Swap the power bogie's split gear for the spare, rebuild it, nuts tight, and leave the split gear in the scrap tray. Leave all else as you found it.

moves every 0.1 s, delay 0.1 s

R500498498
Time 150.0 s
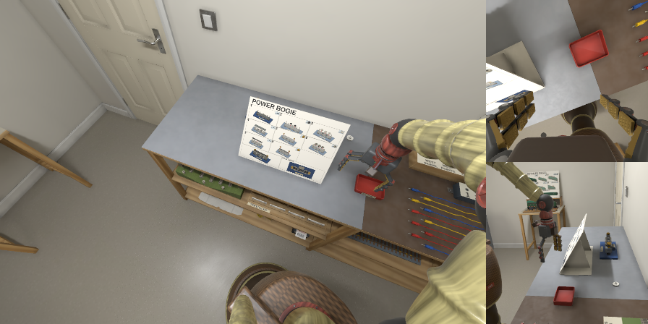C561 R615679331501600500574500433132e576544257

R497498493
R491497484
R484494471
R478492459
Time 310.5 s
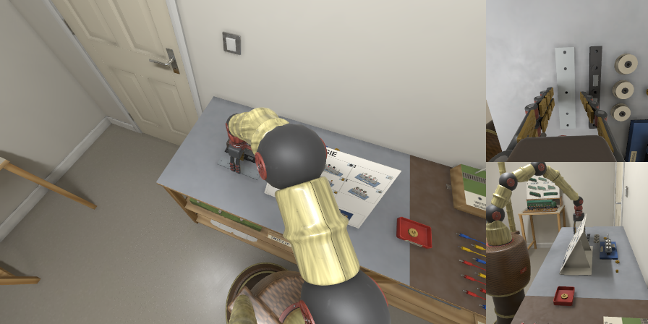C561 R499710363500600500539500592058e524571287

hold
hold
R501503498
R501508498
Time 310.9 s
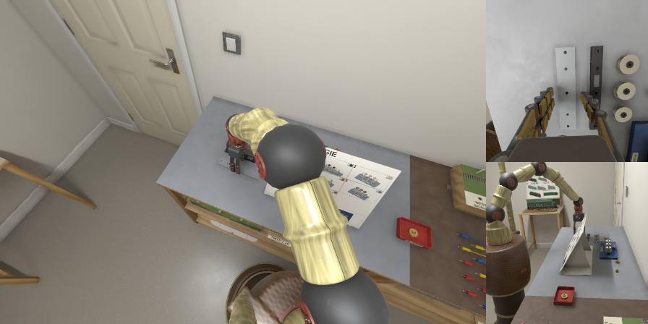C561 R499710362500600500539500592058e524571287

R500512498
R500510499500500500477
R500506499
R500502499
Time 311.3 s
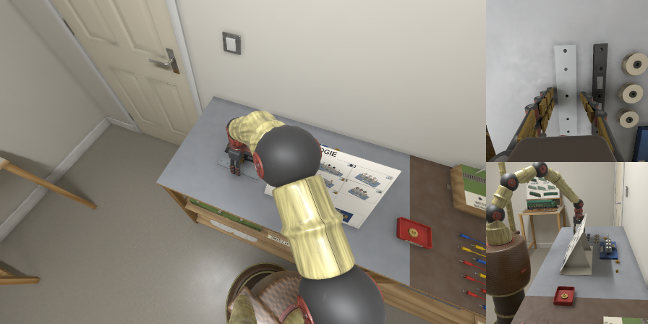C561 R499715362500600499539500592059e524574288

hold
hold
R500498499501500500480
Re497503507
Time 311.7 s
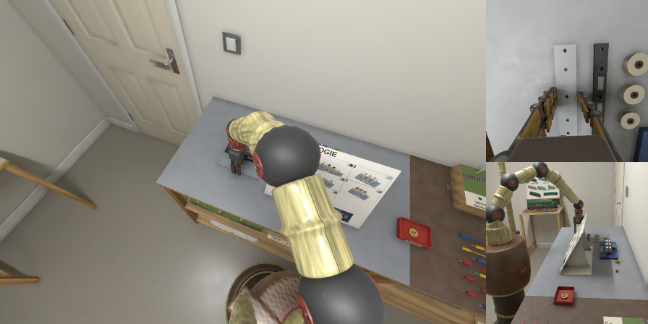C561 R499716362500600500539500592044e524574289

hold
hold
hold
hold
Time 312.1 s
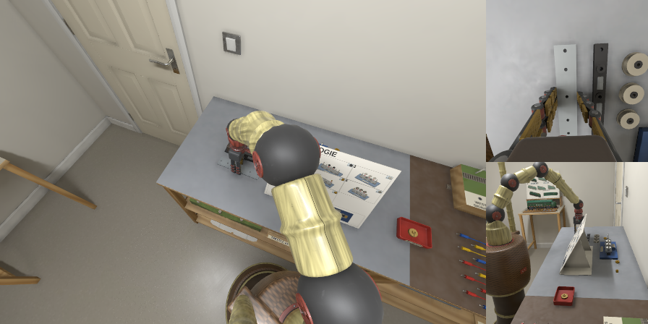C561 R499716363500600500539500592043e523574289

hold
hold
R501493498
R501486500
R504473509
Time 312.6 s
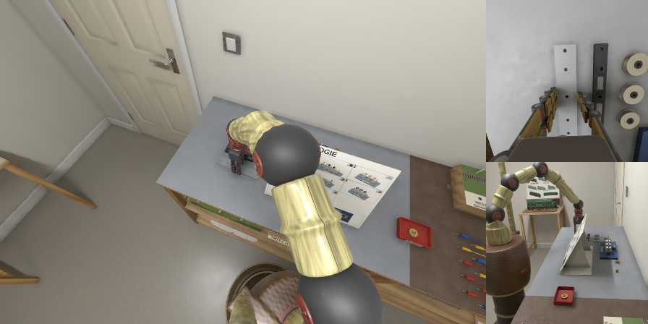C561 R499715362500600500539500592043e524574289

R509463520
R516464533
R522472541
R530479541
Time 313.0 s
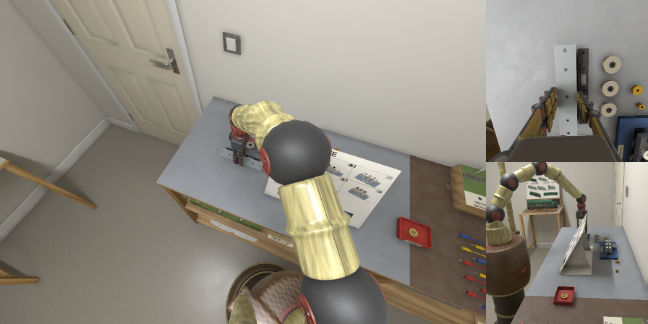C561 R502704369500600501539499592043e527570289

R537480537
R546482527
R551483518
R554485511
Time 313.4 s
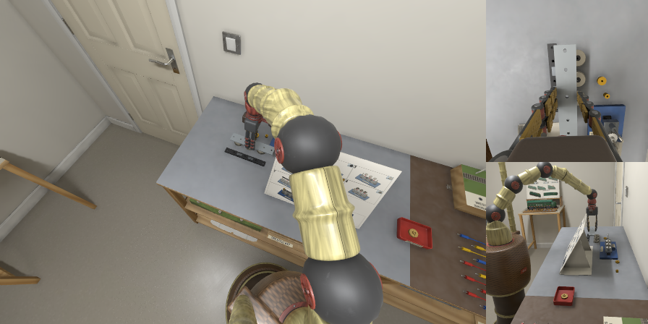C561 R517695386500600500539500592043e535574294

R555486508
R556488506
R556489504
R557490502
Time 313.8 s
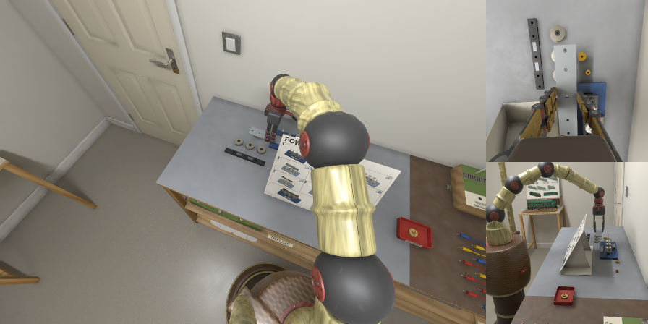C561 R540690391500600500539500592043e546574296

R556491502
R554493502
R549496502
R536502501
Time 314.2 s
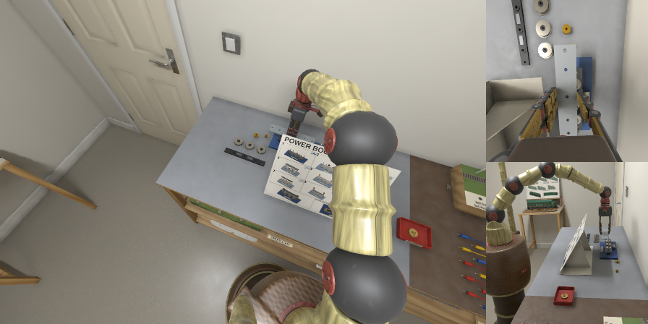C561 R563687393500600500539500592043e557574296

R522505500
R509504499
R503501498
R500499498
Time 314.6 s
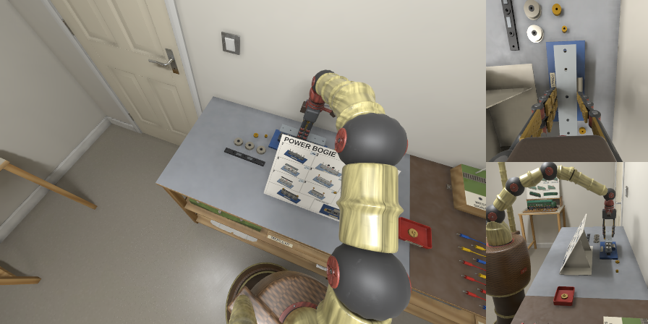C561 R574689394500600500539500592043e561576297

hold
hold
R500500499
R500502499
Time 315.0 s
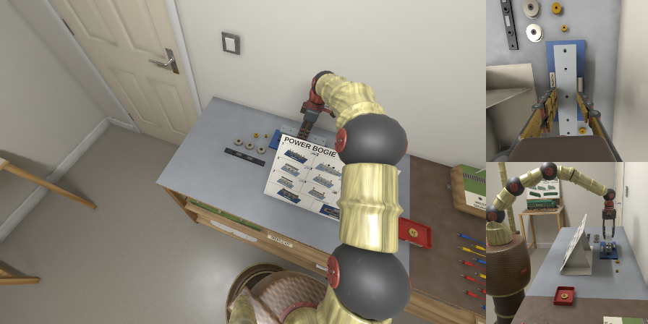C561 R574690394501600500539500592043e562577297

R500505498
R500507498
hold
hold
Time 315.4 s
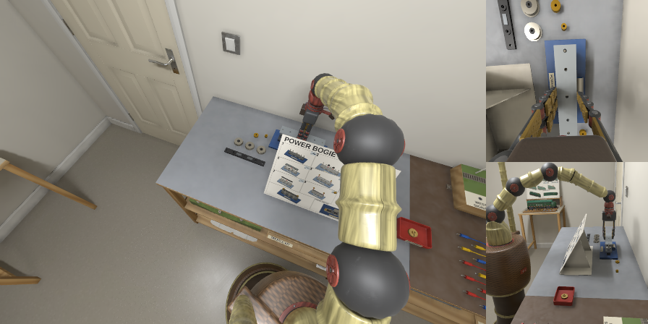C561 R574692394501600500539500592043e562578298

R500497498
hold
R500499498
R500505499
